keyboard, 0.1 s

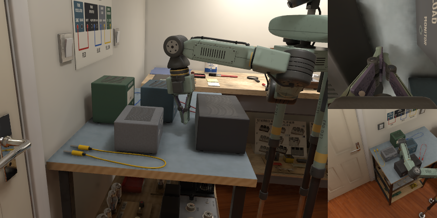R 85 320 887, 17 98 -6, -93 18 32, 0. Base. Camera 386, 1 31 95, 100 -4 0

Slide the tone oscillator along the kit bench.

> a6 r5 w7 i1 e7 j2
